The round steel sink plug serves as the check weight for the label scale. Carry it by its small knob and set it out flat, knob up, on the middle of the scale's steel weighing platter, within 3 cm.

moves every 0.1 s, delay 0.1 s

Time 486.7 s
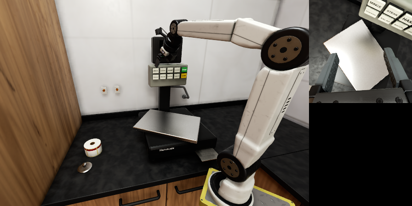C523 R510520427473571564575474561068

hold
R496504498500499500500
R489510495499497500500
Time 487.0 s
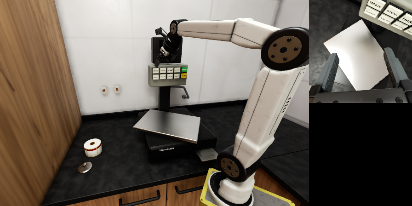C523 R510520427472571564575474561068

R480519490497495500500
R472528486496493500500
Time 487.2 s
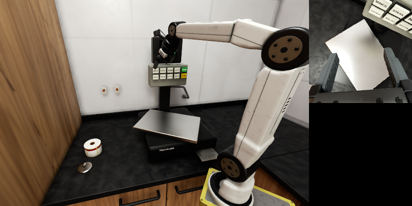C523 R507523425471572563573474563068

R465534483496492499500
R462537481496491499500
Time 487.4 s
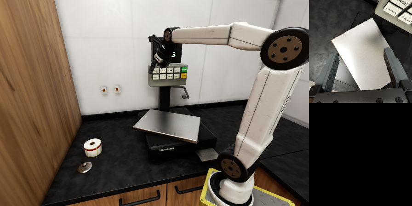C523 R501529422468574559569476568068

R460538480495491500500
R460539480495491501500
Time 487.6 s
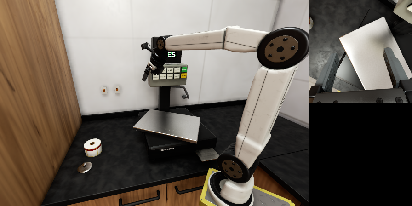C523 R492537418464576555565478573068

R460539480495491500500
R460539480495491500500
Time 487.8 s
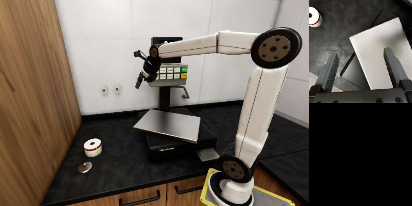C523 R484546414461578549560481578068

R460538480496491501500
R461538480496491501500
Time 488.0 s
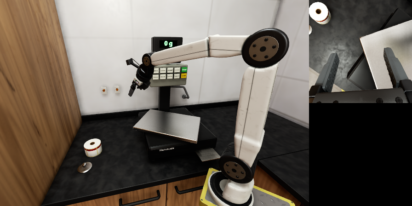C523 R475554410458579544555484582068

R461538480496492500500
R461538481496492500500
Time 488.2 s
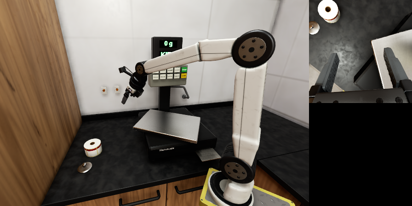C523 R467562406455580539549486586068

R460538481496492501500
R460538481496493501500
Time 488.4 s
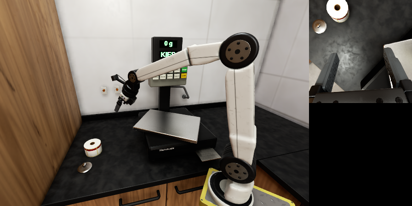C523 R458570402453581534544488589068

R461539480497493501500
R463540481497493501500
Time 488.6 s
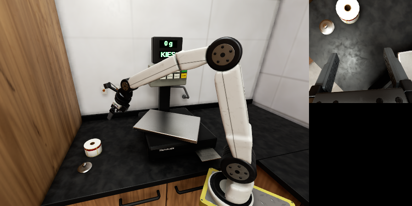C523 R450578397451582529540491591068

R464540482497494501500
R464542482497494501500
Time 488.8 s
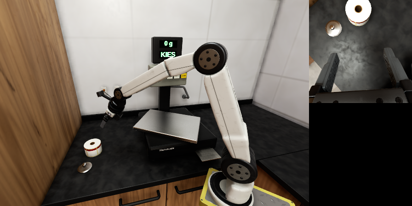C523 R442587394449582525535493593068

R465543482498495502500
R467544483498495501500
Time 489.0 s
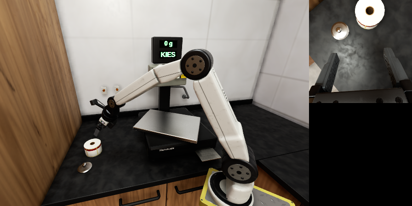C523 R434596390448582521531495595068

R469545485498495501500
R470547486498496501500
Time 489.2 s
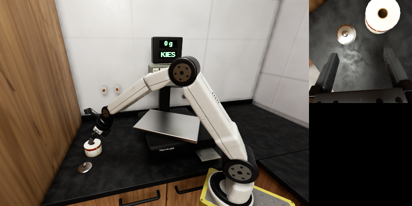C523 R427606386447582518528497596068

R473546486498497501500
R476543488499497501500
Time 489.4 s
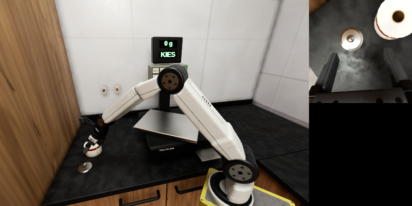C523 R421616383446582516526499597068

R482535491499498501500
R488526494499499501500
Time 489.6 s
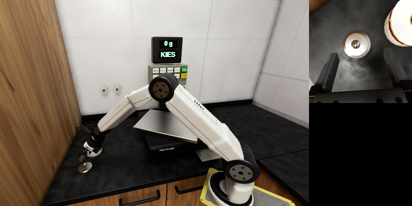C523 R416625381445582514524499597068

R493515496
R497506498500499500500
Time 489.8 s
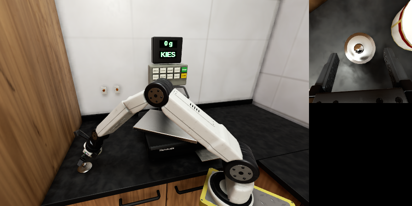C523 R414629380444582513523500597068

hold
hold
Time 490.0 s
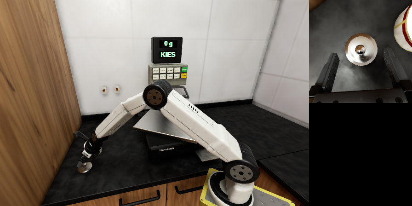C523 R414630380444582513522500597068

R497505500500500500490
R495512499500500500478
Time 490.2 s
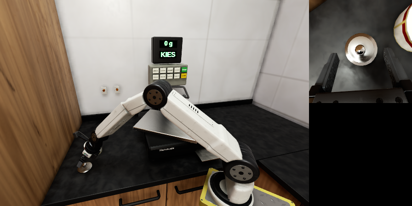C523 R413630380444582513522500597067

R494517499
R495517500
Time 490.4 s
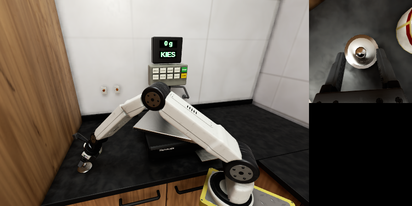C523 R412633379444582513522500597046

R497514500
R498510500
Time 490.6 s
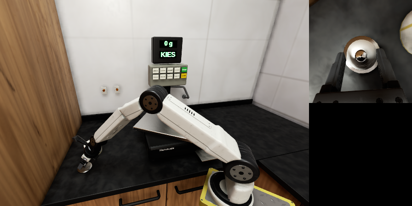C523 R411637380444582513522500597046

R499505500
hold
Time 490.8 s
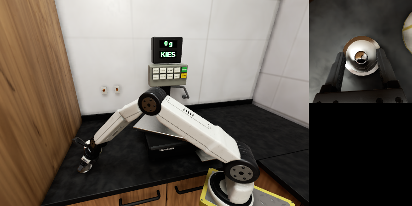C523 R411639379444582513522500597046

R500500500500501500500
R500500500500501500460
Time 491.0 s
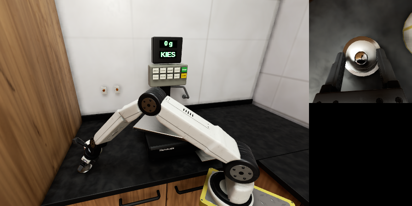C523 R411639379444582513522500597046

R500500500500500500460
R500500500500500500460
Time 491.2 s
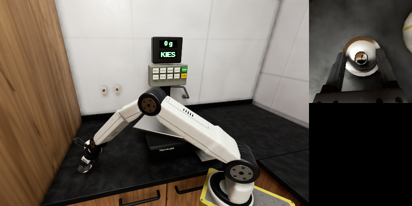C523 R411639379444582513523500597033

R500500500500500500477
R500499500
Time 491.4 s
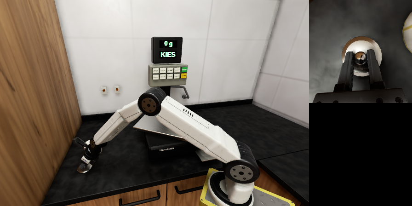C523 R411639379444582513523500597019

R500492500
R501484500500499500500
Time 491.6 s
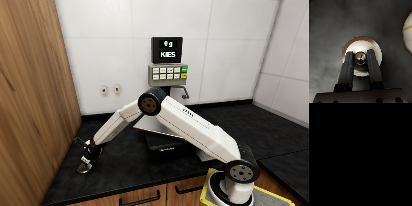C523 R411639379444582513523500597019

R502474501
R503468502500499500500
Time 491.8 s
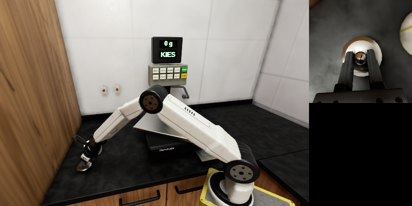C523 R411634379444582513522500598019

R504469502
R504477502
